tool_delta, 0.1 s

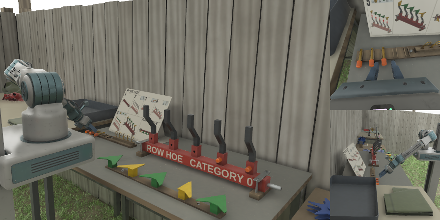R -417 496 1655, 47 71 53, 75 -1 -66, 35. Base. Camera 552, 0 22 98, 100 -2 0

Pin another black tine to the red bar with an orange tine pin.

R499499504 B500500500
